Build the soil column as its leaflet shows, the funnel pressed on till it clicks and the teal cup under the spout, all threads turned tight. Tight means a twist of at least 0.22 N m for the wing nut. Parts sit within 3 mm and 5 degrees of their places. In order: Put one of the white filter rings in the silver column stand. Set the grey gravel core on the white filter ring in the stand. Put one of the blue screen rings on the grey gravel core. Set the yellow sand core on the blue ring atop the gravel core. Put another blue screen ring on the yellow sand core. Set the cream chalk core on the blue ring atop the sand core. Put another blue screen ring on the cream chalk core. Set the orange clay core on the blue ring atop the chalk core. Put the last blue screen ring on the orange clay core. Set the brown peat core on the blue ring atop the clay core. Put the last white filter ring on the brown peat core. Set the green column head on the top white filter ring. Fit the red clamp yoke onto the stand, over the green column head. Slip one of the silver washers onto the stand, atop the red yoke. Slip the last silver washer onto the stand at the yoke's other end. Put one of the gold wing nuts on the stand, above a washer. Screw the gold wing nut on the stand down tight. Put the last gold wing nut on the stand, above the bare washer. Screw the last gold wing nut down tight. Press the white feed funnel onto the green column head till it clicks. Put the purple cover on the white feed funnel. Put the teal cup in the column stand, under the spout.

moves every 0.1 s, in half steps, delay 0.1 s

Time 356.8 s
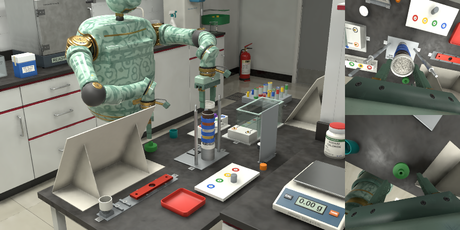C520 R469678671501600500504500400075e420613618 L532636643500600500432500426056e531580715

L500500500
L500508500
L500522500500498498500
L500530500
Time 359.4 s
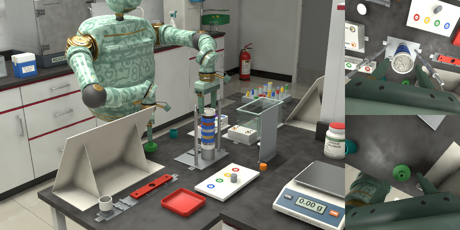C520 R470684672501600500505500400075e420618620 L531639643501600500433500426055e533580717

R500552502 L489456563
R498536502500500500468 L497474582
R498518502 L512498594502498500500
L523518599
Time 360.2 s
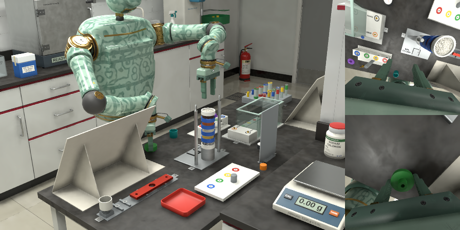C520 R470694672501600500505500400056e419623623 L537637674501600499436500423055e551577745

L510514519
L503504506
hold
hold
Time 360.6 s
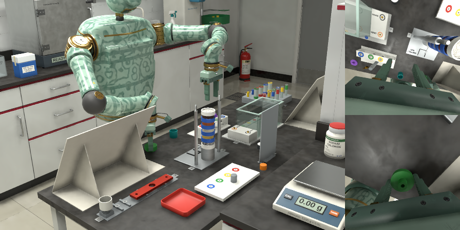C520 R470694672501600500505500400056e419623623 L540641680501600500436500423055e553579751

R500486500
R500466500
R500442500
R500428502
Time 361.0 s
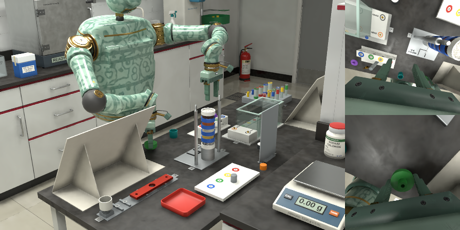C520 R470688672501600500505500400056e420619621 L540641680501600500436500423055e553579750

R502424502
R502428500
R500442500
R500460500
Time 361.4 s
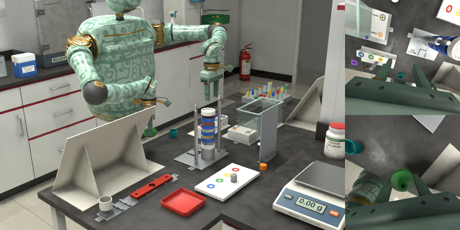C520 R470673672501600500506500400056e423610617 L540641680501600500436500423055e553579750

R500480500
R500492502
hold
hold
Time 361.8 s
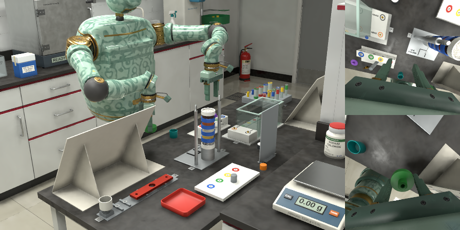C520 R470671672501600500506500400056e423608617 L540641680501600500436500423055e553579750

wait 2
B500499502
B500495510
B500489523
B500483535
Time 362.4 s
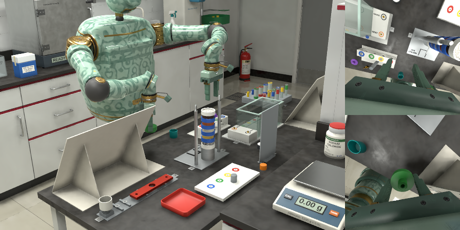C520 R471671672501600500509500400056e426608615 L540641682501600500439500421055e551579753

B501478545
B501474555
B502470564
B502466571
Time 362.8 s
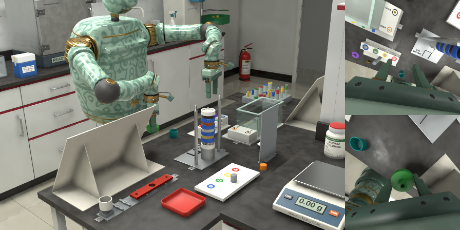C520 R474671672501600500525500403056e439608609 L541641692501600500452500412055e541579764

B502464576
B502463578
R500498500 B503462579
B503463578
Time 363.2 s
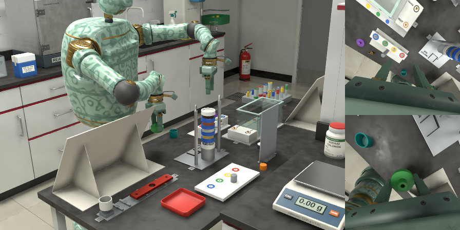C520 R479671672501600500546500411056e459608602 L539641707501600500473500404055e523579777

B502464574
B501467568
B501470562
B501475553
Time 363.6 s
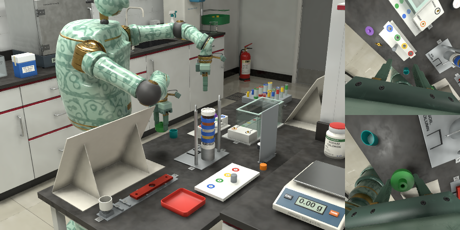C520 R483671673501600500563500423056e478608601 L535641720501600500494500400055e504579785

B501480543
B501485532
B500490520
hold
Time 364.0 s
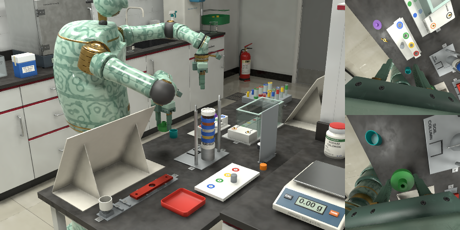C520 R485671674501600501571500429056e487608602 L532641726501600500504500400055e495579788

hold
hold
hold
hold
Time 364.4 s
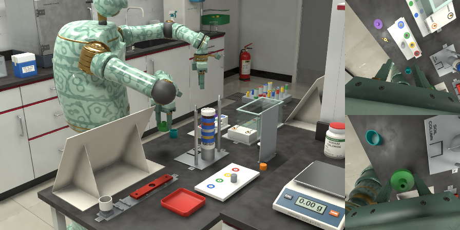C520 R485671674501600500571500429056e487608602 L532641726501600500504500400055e495579788

R502490498500508500500 L492512519500498500500
R508480497500518500500 L483526544500496500500
R517464496500528500500 L474540570500496500500
R523450492500534500500 L469550583500496500500
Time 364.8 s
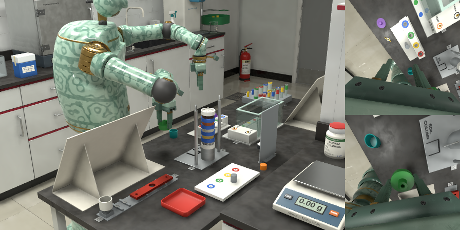C520 R486668674500600501564500423056e487606601 L530645732501600500506500400055e493581792

R527438491500536500500 L466554589500494500500
R531432489500538500500 L466556589
R536426488500538500500 L466554591500496500500
R538424486500538500500 L466554591
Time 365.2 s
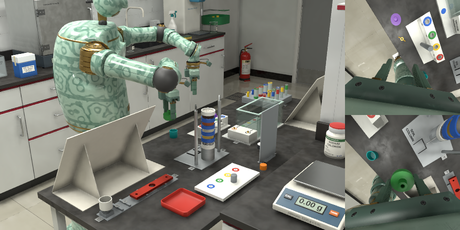C520 R494653671501600501538501407056e489592598 L522658754501600500509500400055e479589810

R538430484500538500500 L466556591500496500500
R538436482500538502500e494454483 L468556591
R538444480500538500500 L468554591500498500500
R538450480500538500500 L468554591500498500500
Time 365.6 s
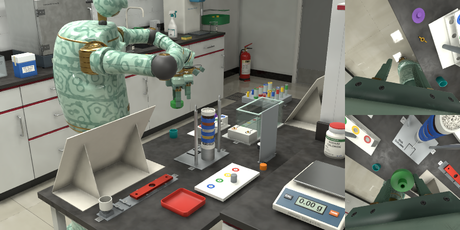C520 R502639667500600501510501401056e488581595 L515670773501600500511500401055e465593821

R539456478500538500500 L466554589500496500500
R537462476500536500500 L469550583
R539470472500536500500 L477538566
R541474470500538500500 L483526544
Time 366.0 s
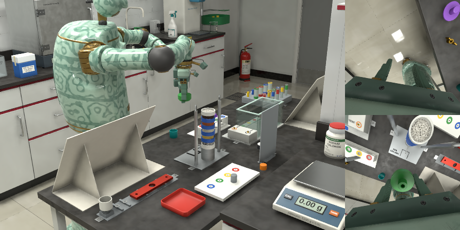C520 R510631662500600501483501402056e486574593 L509681791501600500513500401055e454594826

R542480468500538500500 L491514523
R542486466500538498500
R542492462500538498500
R545498459500536498500
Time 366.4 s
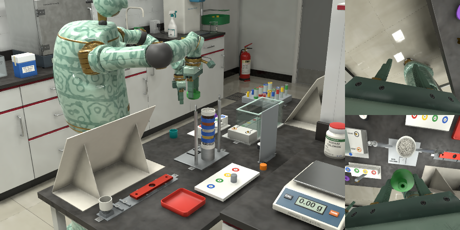C520 R518628656500600502459502409056e485571591 L508683794501600500513500401055e452594827

R547508457500536500500
R545516455500534500500
R539518460500526500500
R530516467498518498500
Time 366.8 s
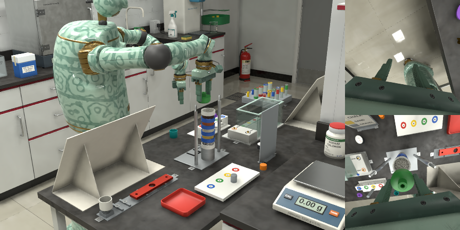C520 R528630647500600502437502422056e483572589 L508683794501600500513500401055e452594827

R516510482498510498500
hold
hold
hold
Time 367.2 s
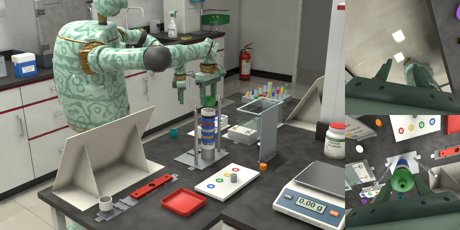C520 R532632644501600501432502427056e483573588 L508682794501600500513500401055e453594827

hold
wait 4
R498512502498498500500
R498526502
R500528500
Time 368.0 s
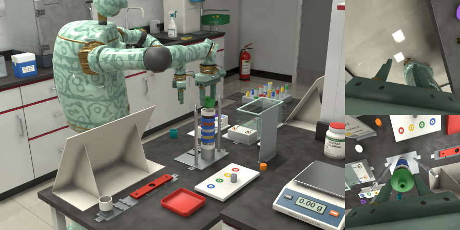C520 R531634644501600501433501426056e483574589 L508682794501600500513500401055e453594827

R500520500500500500500
R498516500
R498514500
hold
